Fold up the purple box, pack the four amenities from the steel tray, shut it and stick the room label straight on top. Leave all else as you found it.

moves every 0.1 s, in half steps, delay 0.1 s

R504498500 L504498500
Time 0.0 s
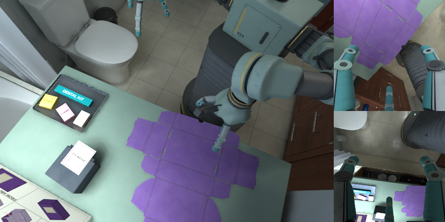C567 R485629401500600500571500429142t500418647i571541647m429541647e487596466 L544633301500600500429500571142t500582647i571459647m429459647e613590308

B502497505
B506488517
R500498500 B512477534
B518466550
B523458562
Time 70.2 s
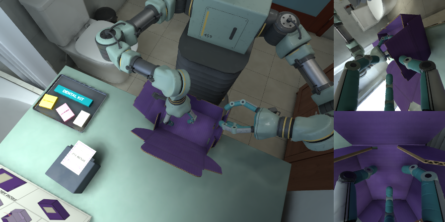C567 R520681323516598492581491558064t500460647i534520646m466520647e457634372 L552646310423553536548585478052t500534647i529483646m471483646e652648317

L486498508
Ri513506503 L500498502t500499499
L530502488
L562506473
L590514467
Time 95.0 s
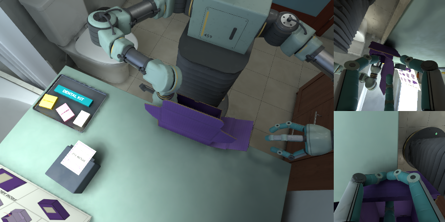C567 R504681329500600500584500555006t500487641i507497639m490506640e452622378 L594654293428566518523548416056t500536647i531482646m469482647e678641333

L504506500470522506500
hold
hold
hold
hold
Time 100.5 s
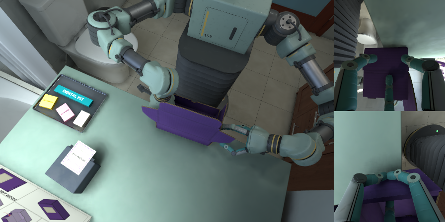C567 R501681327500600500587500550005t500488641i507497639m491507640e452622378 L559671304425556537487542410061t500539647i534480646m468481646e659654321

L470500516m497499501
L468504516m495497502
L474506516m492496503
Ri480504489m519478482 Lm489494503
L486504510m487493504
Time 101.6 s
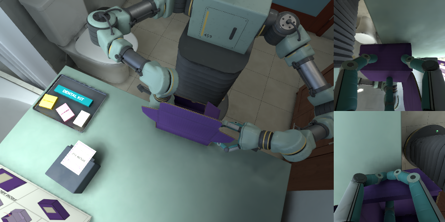C567 R501681327500600500587501550005t500488641i508497639m491507640e452622378 L554671306425555537487542410067t500539647i534481646m460477648e657655320

Ri480505489 L496502506498488498500m504502500
L494504510498480498500m505502499
L490508512498480494500m506503499
L488510510496486486500t500499500i499501500m505503499
L488512508492492478500m505503499
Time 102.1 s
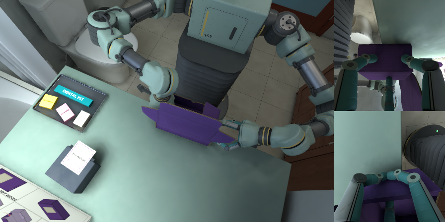C567 R501681327499600500587501550005t500488641i508497639m491507640e452622378 L552673308424558529497541409064t500538647i534481646m463478647e659655321

L488508506490496470500t500497499i496502499
L490506506485498462500t500494499i493504499m507505499
L490502506483500456500t500494499i493504499m507505499
L490500508481500450500t500495499i493503499m507505499
Ri479506489m519477481 L490500508481500450500t500496500i494503499m507504499
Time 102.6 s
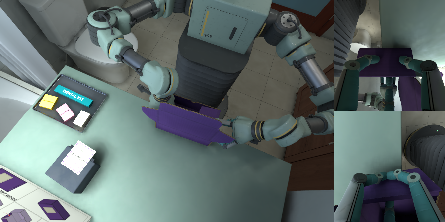C567 R501681327499600500587501550005t500488641i508497639m491507640e452622378 L551674308439576522506533406052t500532645i529485646m468482646e652647317

L492504508483500454500t500496500i494502499m506503499
L494508506485500460500m505503500
L494514508485500458500i496501499m504502500
L494516508485500456500
L494518506483500454500
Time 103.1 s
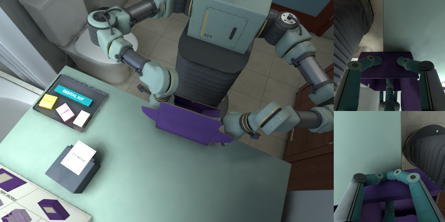C567 R501681327500600500587501550005t500488641i507497639m490507640e452622378 L551676309466593513514518403043t500528645i524487644m471484645e641635312

L496516506485500458500
L496516506485500460500t500497500i497501500m506503500
Rt501513492i479507489m518477482 L498514506487500462500i496501500
L498516504485500462500t500495499i495502499m507504499
L498516504487500464500t500494499i494503499m508504498
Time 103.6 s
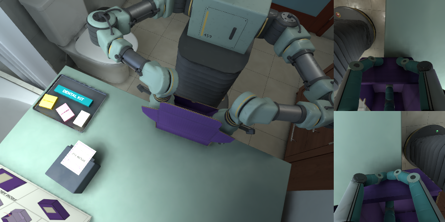C567 R501681327500600500587501550005t500488641i507497639m490507640e452622378 L551679309488599504517506402036t500526645i521489644m475486645e628626310

L498514502490500474500t500493498i493503498m509505497
Lt500493498i493504498m509505497
Lt500493498i492503498m509505498
L502504502i491503497m510506497
Lt500492497i491503496m511506497
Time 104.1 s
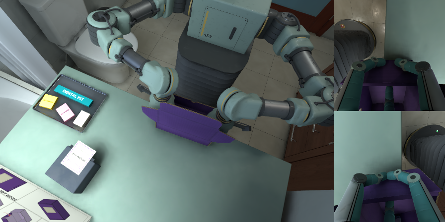C567 R501681327500600500587501550005t500488641i507497639m490507640e452622378 L551680309499600500517500402029t500522645i517493644m477487644e622623310

Lt500492497i490503496m512507496
L502502502t500491496i490504495m513508495
Lt500490496i489504495m514508495
Lt500489495i488504494m515509494
Lm516510494
Lt500488495i488504494m517510493
Lt500488494i487504493m518511492
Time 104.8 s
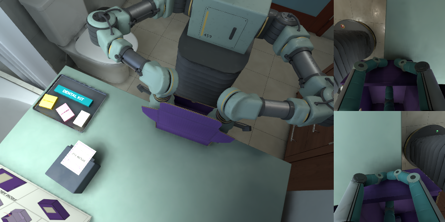C567 R501681327500600500587500550005t500488641i507497639m490507640e452622378 L551680309499600500517500402025t500521645i514496642m478487644e622623310

Lt500487494i486504493m519511492
Lt500487494i486504493m520512491
Rt501513492i478508489m519477481 Lt500486493i486504492
Lt500485493i485504492m521512490
Lt500485492i485504491m522513489
Lt500484492i484504491m523514488
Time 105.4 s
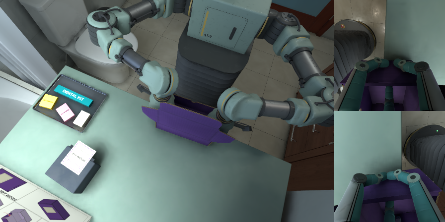C567 R501681327500600500587501550005t500488641i507497639m490507640e452622378 L551680309499600500518500402022t500519644i512498641m479487644e622623310

hold
Lt500483491i483504490m525515487
hold
Lt500482490i482504489m526516485
Lt500482490i482505488m527516485
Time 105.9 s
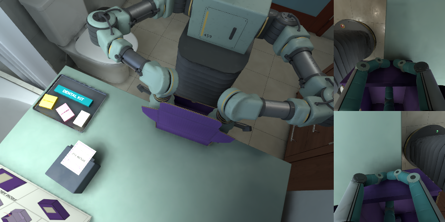C567 R501681327500600500587501550005t500488641i507497639m490507640e452622378 L551680309499600500518500402019t500518644i511500640m480488643e622623310

Lt500481489i481505487m526516484
hold
L496496504498502494500t500482491i482504490m520513487
L496492504496502484500m521513486
L496492504494500480500
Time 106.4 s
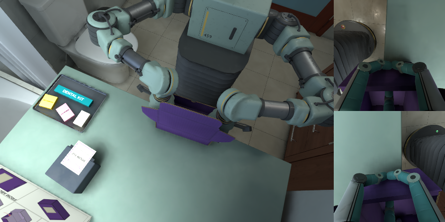C567 R501681327499600500587501550005t500488641i508497639m490507640e452622378 L552681309502600499518499402006t500512642i506502638m489492641e621622310

Rt501513492i478509489m519476480 L496492504494500484500i482504488
Rt501513492m518476481
L498496504498502496500
hold
hold
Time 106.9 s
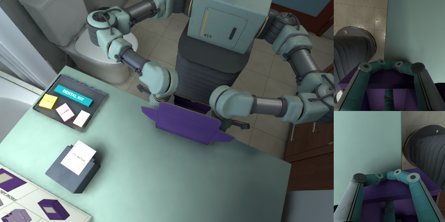C567 R501681327500600500587500550005t500488641i508497639m490506640e452622378 L551680309510599496518494402005t500512643i506502639m489492641e616619311

hold
hold
L498504504504502512500
L498512504508502520500
L498518504508502522500
Rt501513492i478510489 L498520504
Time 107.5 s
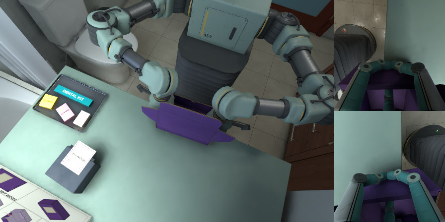C567 R501681327499600500587501550005t500488641i508497639m490506640e452622378 L551681309501600499518498402005t500512643i506502638m489492641e620622310

Rt501513492m519476480
hold
Rt501513492m518476481 L496510506
L496502506
L496500506
hold
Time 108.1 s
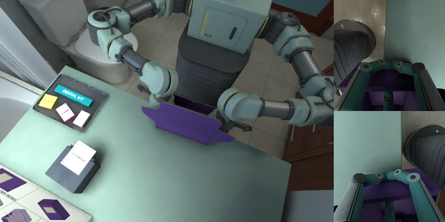C567 R501681327499600500587501550005t500488641i508497639m490506640e452622378 L551681309500600499518499402005t500511642i506503638m489492641e622623310

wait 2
R498500500 L492498504
R492498496t501513492i477511489 L486494498
R474496486500504500500 L468494486502504500500
R456496477 L448494473502506500500
R442496469500506500500 L433494465500508500500
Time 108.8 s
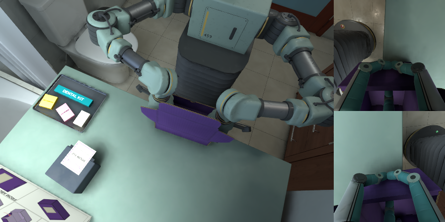C567 R499681326499600500587501549005t500488641i508497639m490506640e451622379 L549681308500600500518500402005t500512642i506502638m489492641e618622310

R435498465500506498500t501513492m519475480 L425494459500508502500
R433498465500506498500 L423496459500508502500
R433498463500506500500 L423496457500508502500
R435498463500506500500 L425498457500508502500
R437498465500506500500 L427498459500508502500
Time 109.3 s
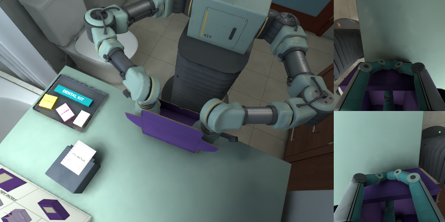C567 R485681319500600500589500546005t500488641i508497639m490506640e450621380 L534680298500600500514500401005t500511642i506502638m489492641e604621311

R452502473 L442502469
R468506480498504500500t501510495i482507492m517482485 L460506483500506502500i484506488
Rt500503498i495501498m506493496 L478504492t500491494i491501494m513510491
Rt500499500i501500500m499500500 Lt500506501i508492504m498501501
Rt500498500i502501500m498500500 Lt500517504i520485508m486494505
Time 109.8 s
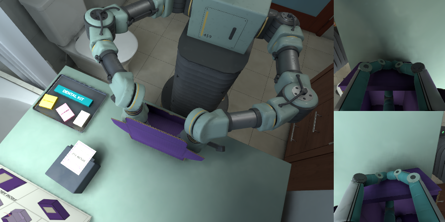C567 R478681315500600500590500543006t500487642i508497639m490507641e450622380 L527681294500600500512500401006t500512642i506502638m489492642e595622313

R500506498t500497500i502503500m497501500 Lt500518504i522484508m484493505
R500504500t500497500i503504501m497501501 Lt500517504i519484506m485493504
Rt500488503i514512505m489505504 Lt500507501i506493502m494497501
Rt500488504i518515507m485507505 Lt500501500i500498500
Ri514515505m488506504 L504496504t500497500m501500500
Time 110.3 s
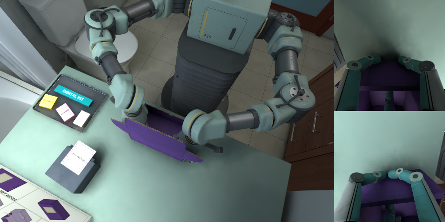C567 R478682315500600500590500543024t500478644i517504642m482511643e450622380 L526682293500600500511500401049t500533647i528484647m473485647e595622313

Rt500495502i506508503m495503502
Ri500503501
hold
R502494502t500499500i499500500 L502496502
R502478502 L502478502
R502458502 L502458502
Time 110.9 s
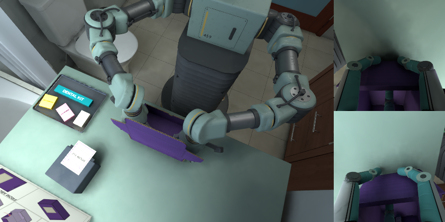C567 R478681315500600500590500543043t500471646i526515646m474515646e450622380 L526681293500600500510500401045t500530647i527485647m474485647e595622313

R502434502 L502434504
R504418504 L502418504
R504410506 L504408506
R504410506 L504410506
R504434504 L504432506
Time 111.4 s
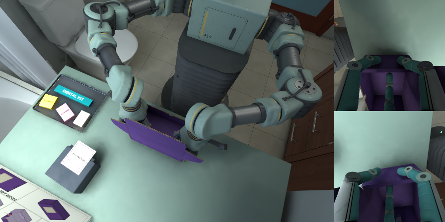C567 R478667315500600500590500543043t500470646i526515646m475515646e452613381 L526667294499600500510500401045t500530647i527485647m474485647e594613315

R502460502 L502460504
hold
hold
hold
hold
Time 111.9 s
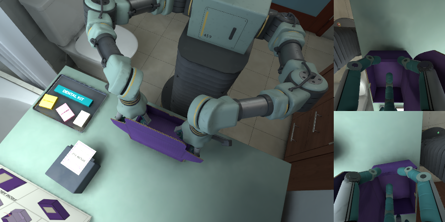C567 R478663315500600500590500543043t500470646i526515646m475515646e453610381 L526662294499600500510500401045t500530647i527485647m474485647e594610316

hold
hold
R502496504 L506498502
hold
L506498502
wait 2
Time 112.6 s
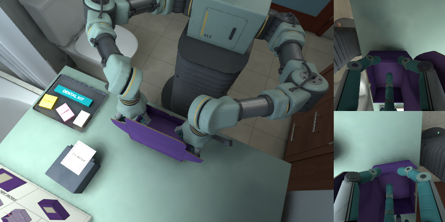C567 R478662315500600500590500543043t500470646i526515646m475515646e452610381 L527662294499600500510500401045t500530647i527485647m474485647e594610316

R512500502500490500500 L492502512
R520502500500480500500 L482508520500502500500
R530504500500472500500 L480516522
R530504500500470500500 L486520514
R524510500 L494522508
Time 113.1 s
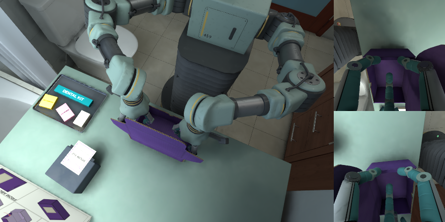C567 R481663315500600500585500553043t500470646i526515646m475515646e454610380 L524664296500600500510500400045t500530647i527485647m474485647e592611316

R516514500 L500522504
R508520500 L502516502
R502520502500498500500 L504510502
R500516500 L504482502i499500501
R500510500 L502454500
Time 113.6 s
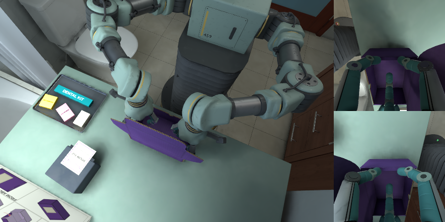C567 R483665315500600500581500558043t500471646i525515646m475515646e454611379 L524665297500600500509500400044t500530647i526485646m474485647e592612316

R500482500 L502448500
R500452502t500503500i496497500m505497499
R500446502t500506499i492495498m509495497 L502480504
Rt500499501i501500501m499501501
hold
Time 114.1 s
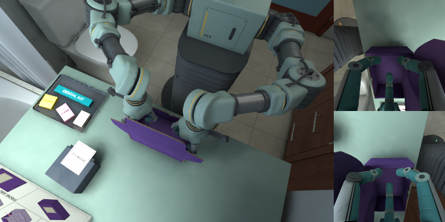C567 R483659315500600500581500558036t500473646i522513646m478513646e455608380 L524659297500600500510500400044t500530647i526485647m474485647e591607318

Rm494503502
R502496502t500498500
hold
R498494508t500497500i503502500m497502500 L508494502
R479480536500502502500t500489500i510506500m490506500 L540470509
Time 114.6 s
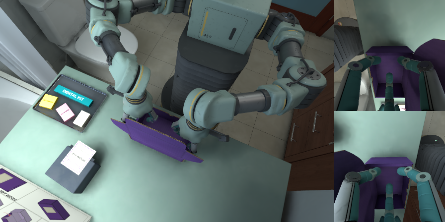C567 R483659315500600500581500558045t500469647i526515647m474515647e455607380 L524659297500600500510500400044t500530647i526485647m474485647e592607318

R453464569500504502500t500489500i510506500m490506500 L576444519
R427454591500512500500 L608422526500496502500
R409456599500520500500 L625416534500494504500
R395468596500528500500t500499500 L635426534500490508500
R383480586500530500500 L641440534502486510500
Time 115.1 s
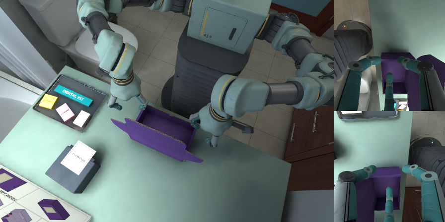C567 R467652332500600499587500549067t500458647i536521647m464521647e444604395 L545645302497600500513500401044t500530647i526485647m474485647e611600317

R377490578500532500500 L647460534502484512500
R373494574502532500500 L651476536502482512500
R373496572502532500500 L655488538502482512500
R371496572502532500500 L655494540502482512500
R371496572500532502500 L655498540502482512500
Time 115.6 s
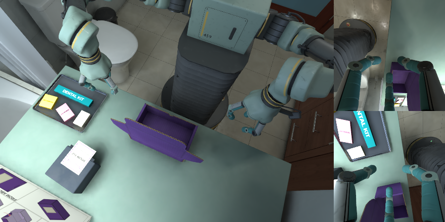C567 R442651345500600500596500529067t500458647i536521647m464521647e435605413 L573641308488599500524503403044t500530647i526485647m474485647e644602321

R369498570500532502500 L655500538502482512500
R369498570500532502500 L655500538502482512500
R377498568500530500500 L647498536502484512500
R409498551500522500500 L606500528502488508500
L562500519
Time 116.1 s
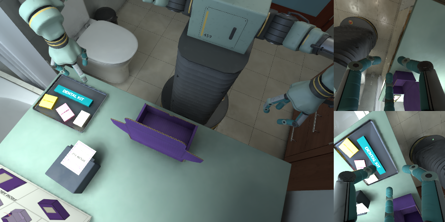C567 R420651358501600500599499511067t500458647i536521647m464521647e431608425 L600642314480598499534506406044t500530647i526485647m474485647e672611333

hold
hold
L502498500
hold
B501500500
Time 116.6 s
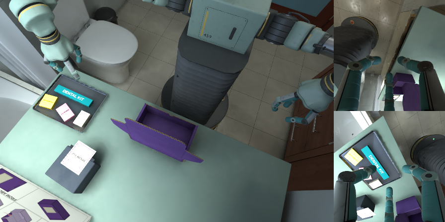C567 R418651358500600500600500509067t500458647i536521647m464521647e431608426 L601642315480598499535506407044t500530647i526485647m474485647e675612335

B508499500
B520496500
B532494501
R494504492502500500500 B538493501
B536494500
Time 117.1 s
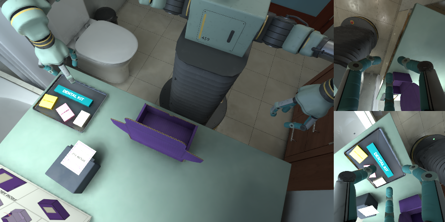C567 R412651349500600500600500510067t500458647i536521647m464521647e425608416 L596642305480598499535506407044t500530647i526485647m474485647e669612325

B525496500
hold
hold
hold
hold
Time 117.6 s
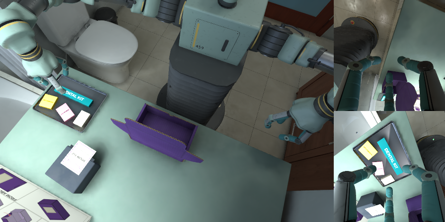C567 R410650345500600499600500509067t500458647i536521647m464521647e421608412 L594641302480598498535506407044t500530647i526485647m474485647e666612321

hold
hold
R500500498
hold
hold
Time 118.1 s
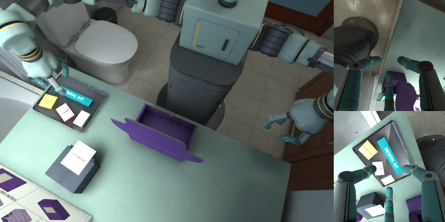C567 R409651343500600500600500509067t500458647i536521647m464521647e422608411 L592642300480598499535506407044t500530647i526485647m474485647e666612320

hold
hold
hold
R500534502
R502570504
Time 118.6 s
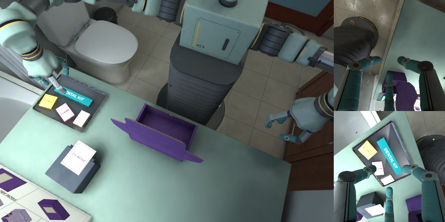C567 R409653343500600500600500510067t500458647i536521647m464521647e422608411 L593642300480598499535506407044t500530647i526485647m474485647e666612320

R502602506
R500608506
R500582504
hold
hold
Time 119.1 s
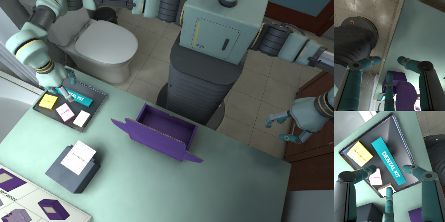C567 R409669344500600501600500509067t500458647i536521647m464521647e418618413 L592642300480598499535506407044t500530647i526485647m474485647e666612320

hold
hold
hold
R498528502
R496556502
R496568502
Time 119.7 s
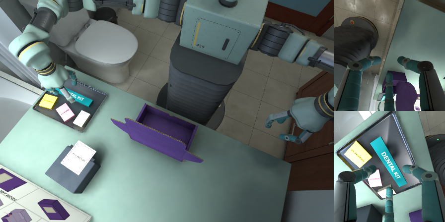C567 R409671344500600500600500510067t500458647i536521647m464521647e418620413 L593642300480598499535506407044t500530647i526485647m474485647e666612320

R498558502
R500538502
R502522502
R502510502
hold
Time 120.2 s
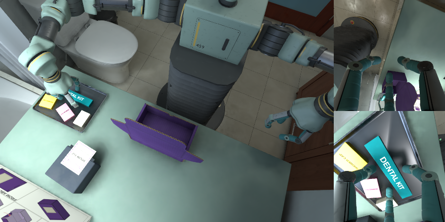C567 R408682344500600500600500510067t500458647i536521647m464521647e417624414 L593642300480598499535506407044t500530647i526485647m474485647e666612320

hold
Rt500504500i496498500m504498500
Rt500505500i495497500m505497500
Rt500505500
Rt500505500i495497500m505497500
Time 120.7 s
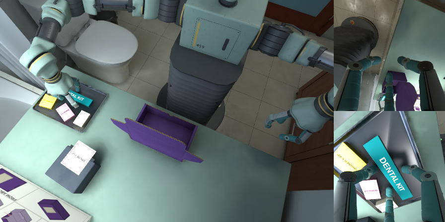C567 R408682344500600500600500510058t500463647i532519647m468519647e417624414 L593642300480598499535506407044t500530647i526485647m474485647e666612320

Rt500505500i495497500m505497500
Rt500505500i495497500m505497500
Rt500505500i495497500m505497500
Rt500505500i495497500m505497500
Rt500505500i499499500m505497500
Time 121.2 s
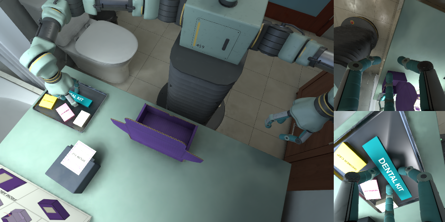C567 R408682344500600500600500510045t500470647i527515647m473515647e417624414 L593642300480598499535506407044t500530647i526485647m474485647e666612320

Rt500500499m506497499
Rm506497499
Rt500499500m506497499
hold
Rt500499500i498500499m506498499
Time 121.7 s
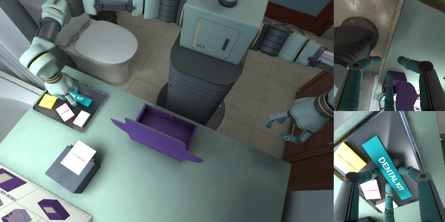C567 R408682344500600500600500509042t500470646i528515648m478511647e417624414 L593642300480598499535506407044t500530647i526485647m474485647e666612320

Rt500503499i492497498m506498498
Rt500509497i485492494m513494494
Rt500515495i478488491m518491490
Rt500513495i478488490m518492490
Rt500511496i476487490m516496493
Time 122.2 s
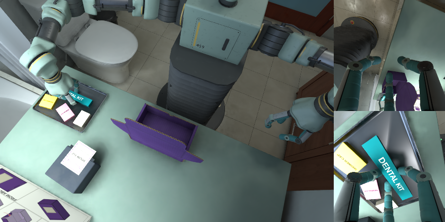C567 R408682344500600500600500510030t500478644i527515647m484503643e417624414 L593642300480598499535506407044t500530647i526485647m474485647e666612320

Rt500507497i477487489m513502496
Rt500506498i478485490m511506498
Ri479483490m511507498
Rm512508498
Ri479483489
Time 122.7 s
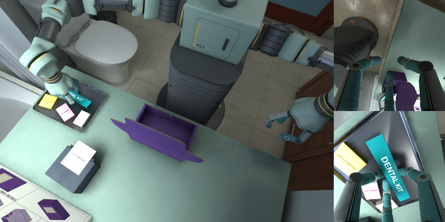C567 R408682344500600500600500510026t500481644i527516647m487499642e417624414 L593642300480598499535506407044t500530647i526485647m474485647e666612320

Rm512508497
Ri478483489m512509497
hold
R502494502
R502484502i478483488m512510497
